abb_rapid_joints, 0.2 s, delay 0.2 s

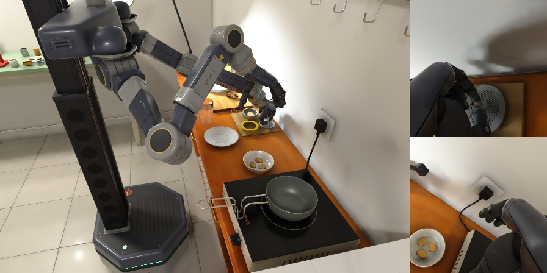R joints 62 72 -50 105 60 -99 24, 491 -316 291, 0 0 -100, 100 0 0, 96, tips 15 -12 123, 21 106 124, 4 106 125, -13 107 122, -28 104 102. L joints -24 66 -49 19 8 -70 82, 661 -36 17, 0 0 -100, -84 -55 0, 4, tips 18 -33 106, 18 -59 108, 6 -44 69, -10 -40 61, -21 -40 55. Torso joints 541. Base. Camera 195 -991 688, 15 80 -58, 98 -20 -2
T_ROB_R: MoveAbsJ [62.0,72.2,-50.4,105.2,60.3,-98.8,24.1], vmax, fine, tool0;
T_ROB_R: g_MoveTo 96.0;
T_ROB_R: Set_thumb [14.9,-12.0,123.1];
T_ROB_R: Set_index [21.1,105.6,124.2];
T_ROB_R: Set_middle [4.0,106.3,125.3];
T_ROB_R: Set_ring [-12.5,106.7,121.6];
T_ROB_R: Set_little [-28.1,104.4,102.2];
T_ROB_L: MoveAbsJ [-24.2,66.2,-49.4,19.0,7.5,-70.4,82.1], vmax, fine, tool0;
T_ROB_L: g_MoveTo 3.5;
T_ROB_L: Set_thumb [17.9,-32.8,106.2];
T_ROB_L: Set_index [18.2,-59.0,107.9];
T_ROB_L: Set_middle [6.4,-43.6,68.8];
T_ROB_L: Set_ring [-9.9,-40.1,61.3];
T_ROB_L: Set_little [-20.8,-39.9,55.1];
Set_torso [540.7];
Set_base [0.0,0.0,0.0];

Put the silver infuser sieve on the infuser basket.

T_ROB_L: MoveAbsJ [-22.9,65.7,-49.5,22.3,7.3,-72.6,81.8], vmax, fine, tool0;
T_ROB_L: g_MoveTo 0.0;
T_ROB_L: Set_thumb [18.1,-37.0,103.9];
T_ROB_L: Set_index [19.3,-52.7,104.9];
T_ROB_L: Set_middle [6.5,-43.7,64.4];
T_ROB_L: Set_ring [-9.9,-40.6,57.8];
T_ROB_L: Set_little [-21.0,-40.5,52.8];
Set_base [0.0,0.1,0.0];
